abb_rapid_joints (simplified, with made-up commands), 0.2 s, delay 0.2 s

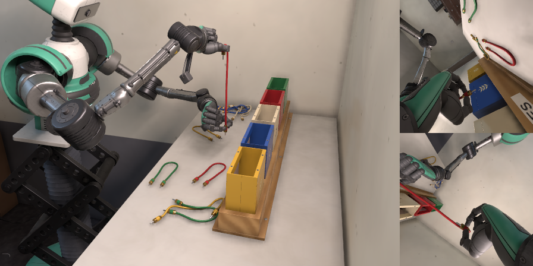R joints 81 50 -46 97 118 -54 -120, 581 -87 396, 83 52 -19, -55 83 -14, 0, tips 18 35 106, 20 55 108, 6 45 63, -10 43 56, -22 42 51. L joints 51 24 -52 85 121 -32 -158, 595 -94 141, 80 -60 -6, 60 80 -3, 0, tips 18 -35 105, 19 -56 108, 7 -45 63, -10 -42 56, -22 -42 51. Torso joints 247. Base. Camera 590 -1213 641, -7 90 -42, 100 8 -1
T_ROB_R: MoveAbsJ [81.4,50.3,-46.2,97.2,118.2,-53.6,-120.2], v10, fine, tool0;
T_ROB_R: g_MoveTo 0.0;
T_ROB_R: Set_thumb [17.7,35.2,106.2];
T_ROB_R: Set_index [19.6,55.4,107.8];
T_ROB_R: Set_middle [6.3,44.6,63.2];
T_ROB_R: Set_ring [-9.7,42.9,56.0];
T_ROB_R: Set_little [-21.9,42.0,51.0];
T_ROB_L: MoveAbsJ [51.2,23.8,-52.4,84.8,121.0,-31.7,-158.3], v10, fine, tool0;
T_ROB_L: g_MoveTo 0.0;
T_ROB_L: Set_thumb [17.6,-35.4,105.3];
T_ROB_L: Set_index [18.7,-55.9,107.6];
T_ROB_L: Set_middle [6.6,-44.9,62.7];
T_ROB_L: Set_ring [-10.4,-42.1,56.4];
T_ROB_L: Set_little [-22.0,-42.0,51.2];
Set_torso [247.4];
Set_base [0.0,0.0,0.0];

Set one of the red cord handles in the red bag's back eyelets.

T_ROB_R: MoveAbsJ [81.4,50.6,-46.1,98.0,118.2,-53.4,-119.7], v80, fine, tool0;
T_ROB_R: Set_thumb [19.5,47.4,100.9];
T_ROB_R: Set_index [21.7,41.2,97.3];
T_ROB_R: Set_middle [6.3,44.3,63.8];
T_ROB_R: Set_ring [-9.8,43.1,55.9];
T_ROB_R: Set_little [-21.4,41.2,51.3];
T_ROB_L: MoveAbsJ [51.1,24.3,-52.5,85.7,120.9,-31.3,-157.9], v80, fine, tool0;
T_ROB_L: Set_thumb [19.6,-47.6,98.9];
T_ROB_L: Set_index [20.7,-44.0,100.6];
T_ROB_L: Set_middle [6.6,-45.0,62.7];
T_ROB_L: Set_ring [-10.6,-42.3,56.3];
T_ROB_L: Set_little [-21.4,-41.2,51.6];
Set_base [39.3,-8.7,-0.5];
